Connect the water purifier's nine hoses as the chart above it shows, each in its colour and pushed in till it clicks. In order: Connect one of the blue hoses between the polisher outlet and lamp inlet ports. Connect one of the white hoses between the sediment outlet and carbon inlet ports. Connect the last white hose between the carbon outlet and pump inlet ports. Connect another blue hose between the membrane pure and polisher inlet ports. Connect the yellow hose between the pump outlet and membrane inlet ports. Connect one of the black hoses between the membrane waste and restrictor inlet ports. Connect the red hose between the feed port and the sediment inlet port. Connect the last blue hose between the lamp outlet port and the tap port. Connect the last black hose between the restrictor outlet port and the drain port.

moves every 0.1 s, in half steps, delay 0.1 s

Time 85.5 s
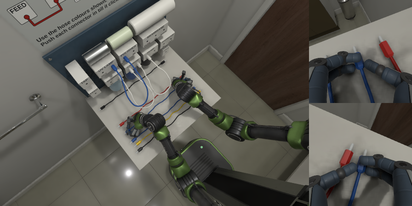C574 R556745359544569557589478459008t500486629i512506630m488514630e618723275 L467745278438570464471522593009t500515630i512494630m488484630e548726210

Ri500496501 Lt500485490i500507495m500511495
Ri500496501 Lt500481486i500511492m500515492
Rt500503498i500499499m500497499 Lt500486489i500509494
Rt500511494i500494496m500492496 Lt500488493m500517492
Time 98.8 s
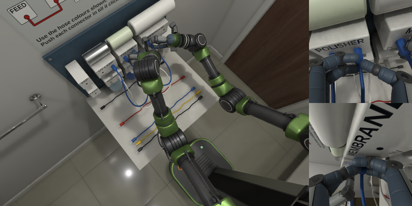C574 R499667370401517504517591537000t500493625i512495627m488515632e606702310 L486667355451565559586523545000t500508629i512489629m488492629e526686258

hold
R495498503t500510494i500494496m500485493
R499498498t500504498i500498499m500495498
R501500495502504503500t500499500i500501500m500501500
R504502488505510504500t500498500i500502500m500502500
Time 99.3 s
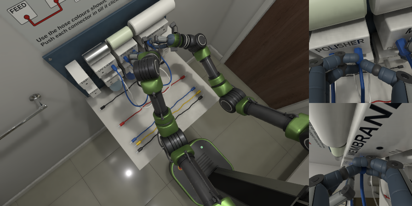C574 R499666370401517504517591537000t500492626i512496628m488515632e606702310 L486668355452565559586523545000t500508628i512489628m488492629e526686258

R508504481508516505500t500496500i500503500m500503500
R511506479509518507500t500496499i500504499m500503499
R510506482509516507500t500495502i500513501m500503499
R507504489508512505500i500515502m500500499
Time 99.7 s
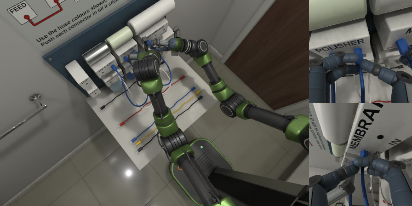C574 R501667367402513514517590540003t500489625i512499627m488519632e608707305 L486668355452565559586523545000t500508628i512489628m488492629e526686258

R501502495504508502500t500496503i500517503m500497499
R499502498i500511502m500496499
Ri500505501
Rt500503501i500496501m500496500
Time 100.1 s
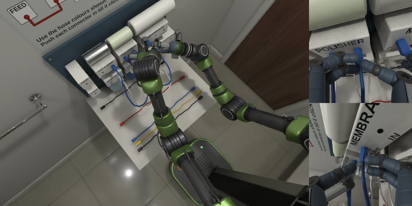C574 R502667366402511519518589541015t500484628i512516630m488517631e610710302 L486668355452565559586523545000t500508628i512489628m488492629e526686258

Ri500496501m500495500
Rt500504501i500496501m500495500
Rt500505500i500495500m500495500
Rt500505500i500495500m500495500
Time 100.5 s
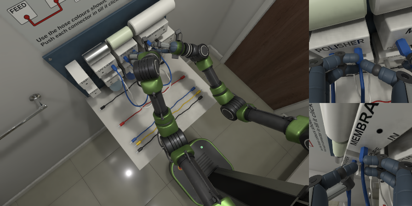C574 R502667366402511519518590541008t500488629i512513631m488512631e610710301 L486668355451565559586523545000t500508628i512489628m488492629e526686258

Rt500505500i500495500m500495500
Rt500505500i500495500m500494499
Rt500505500i500495500m500494499
Rt500506499i500495500m500498499
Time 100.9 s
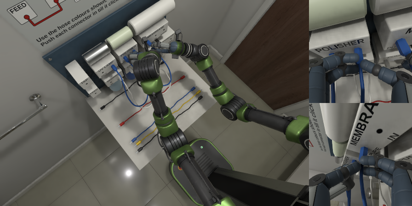C574 R502667366402511519518590541000t500492630i512507630m488509632e610710301 L486668355451565559586523545000t500508628i512489628m488492629e526686258

R497502502t500500499i500495500
Ri500495500
Rt500505497i500498499m500494497
Rt500513492i500494496m500489494
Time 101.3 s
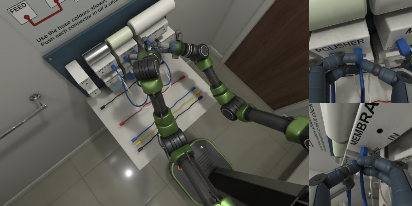C574 R502667366402511519518589541000t500492630i512502630m488510632e610710301 L486668355451565559586523545000t500508628i512489628m488492629e526686258

Rt500517488i500492493m500486492
Rt500512492i500495496m500489494
R496504505t500509494i500497498m500491496
R493504509i500497498m500491496
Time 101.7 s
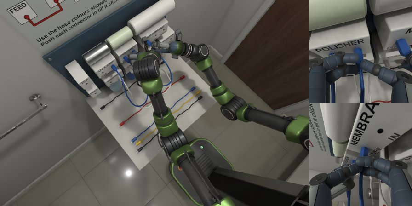C574 R502667366402511519518589541000t500496629i512501629m488509631e610710302 L486668355452565559586523545000t500508628i512489628m488492629e526686258

R490502511t500509494
R489502513t500510493i500495497m500490495
R486504515t500512491i500494496m500488494
R484504516t500513491i500493496m500488494
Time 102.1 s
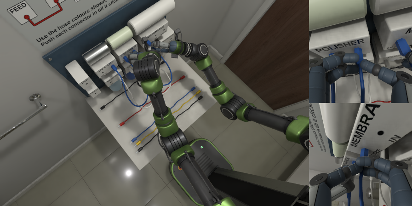C574 R501666366402511518517589541000t500496628i512501628m488509630e609709302 L486667355451565559586523545000t500508628i512489628m488492629e525686258

R484506519t500510493i500495497m500490495
R482506520t500508496i500497499m500492497
R482508520t500505498i500499500m500494499
R484508519t500505498i500500501m500495499
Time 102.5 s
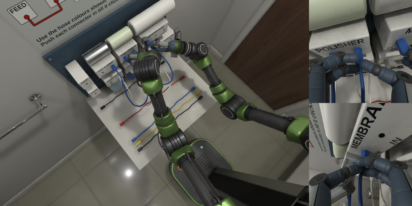C574 R501666367402510518517590541000t500496628i512501628m488508629e609709303 L486667355451565559586523545000t500508629i512489629m488492629e525686258

Rm500494499
Rt500506497i500499500
Rt500507497
Ri500498500
Rm500493498
R486506515t500508496
R491504508500500500500t500503498i500502501m500496499 L492502507t500499499i500499501m500500501
R497500499t500495501i500509502m500503501 L500500500t500504500i500497501m500496501
R499498498t500489502i500514503m500507502 L502500499t500508501i500496502m500493501
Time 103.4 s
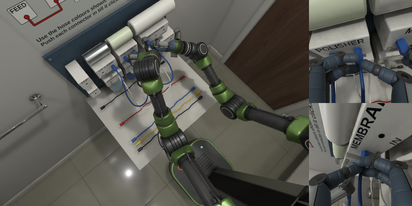C574 R501666367402511518517590541000t500495627i512501628m488508629e608708303 L486667355451564559586523546001t500508629i512489629m488492629e525686258

R499498498t500487502i500515503m500508502 L502500496499500498500t500508501i500495502m500492502
Rt500488503i500516505m500509503 L502498496t500506501m500491502
Rt500495501i500516506m500507503 Li500496502m500495501
Rt500499500i500513505 Lm500499500
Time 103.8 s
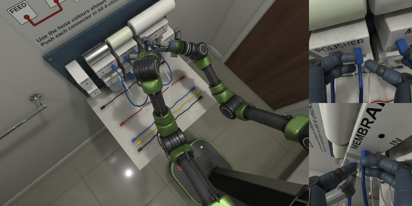C574 R501666367402511518517590541014t500482630i512512628m488515630e609709302 L486667355452565559586523546015t500516630i512485630m488484631e526686258

Rt500501500i500505502m500502501 Li500497502
Ri500498500m500498500
Rt500501500i500495499 Li500501500
Ri500495499m500498499
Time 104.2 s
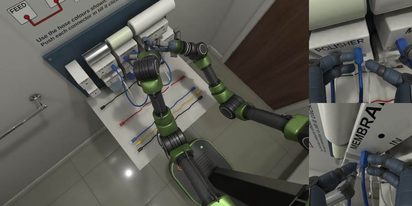C574 R500666367402511518517590541019t500483630i512520632m488517631e609709302 L486668355452565558586523545017t500517630i512482632m488484630e526686258

R502496496 Li500502499
R504496495i500496498 L502496496
Ri500495498
hold
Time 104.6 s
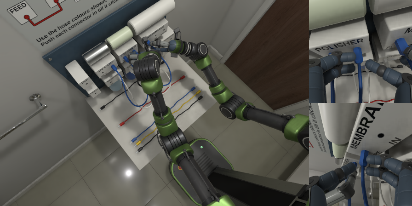C574 R501666367402511518517590541017t500483630i512518632m488516631e609709302 L486667355452565558586523545016t500517630i512484631m488484630e526686258

Ri500495498
Ri500495498
hold
R506498494 L502496492
R514496489i500498499 L510492485
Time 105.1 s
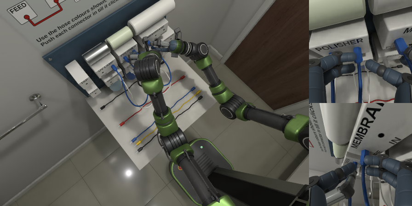C574 R501666367402511518517590541015t500483630i512514630m488516630e609710302 L486667355452565558586523545016t500517630i512484631m488484630e526686258

R532494483i500499499 L520482472
R550494479i500502501 L534472459
R563498488501504495500 L548468441502492499500
R561504505505512485500 L562474421505482497500
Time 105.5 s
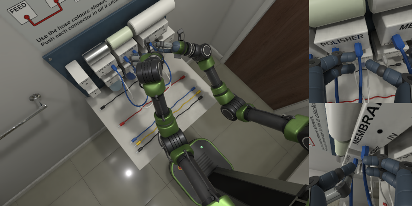C574 R506666365402511518517590541014t500483630i512513629m488516631e612712300 L489665351452565559586523546016t500517630i512484631m488484630e527688257

R550510526506518475500 L573482407509472495500
R541514541506522468500i500501500 L576492398510466494500
R533520548506524464500 L575500396510462494500
R532524549505526462500 L573508396510460494500
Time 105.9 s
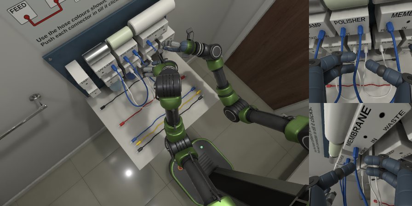C574 R516668368407522528532585542015t500483630i512515631m488516630e616714299 L501661335445563554579518558016t500517630i512484631m488484630e534696254

R534528538505526462500 L563518399510460494500
R541532522507526461500 L552528404509460495500
R549538503507526461500 L535540411504460495500
R555546486507526461500 L522554417502458496500
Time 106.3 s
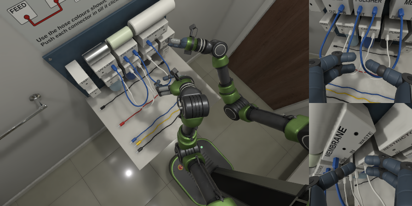C574 R522673376420542543558573537015t500483630i512515630m488516630e617713301 L513664318436562544563511577016t500517630i512484631m488484630e546706247

R562554467505526462500 L506566421500458496500
R569560452505526462500 L492578428497460495500
R573564440505526462500 L481586434494462494500
R574570430505526462500 L475594438492462495500
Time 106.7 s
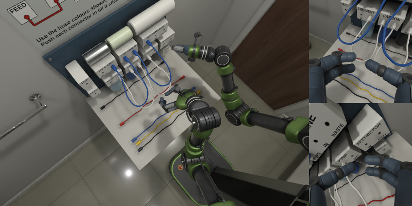C574 R534683373439556556578555529015t500483630i512516630m488516630e620718294 L514675303428564527543509590016t500517630i512484631m488484630e553715235

R573574423505526462500 L469598441492462495500
R569576421502526461500 L466600443492460495500
R563580422502526461500 L464602444492460495500
R555584425500526461500 L464604444492460495500
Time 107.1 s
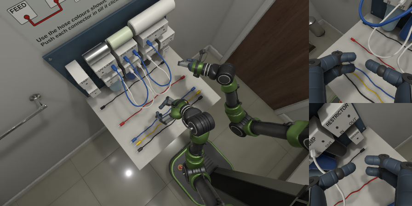C574 R546695362460565565591537518015t500483630i512516630m488516630e626725279 L510691294427567510523512597016t500517630i512484631m488484630e555723221

R546590426500526461500 L463606445493460497500
R539592425500526461500 L461608447493458497500
R536596427498526462500 L459608448493458497500
R533598431497526460500 L459604448493460497500
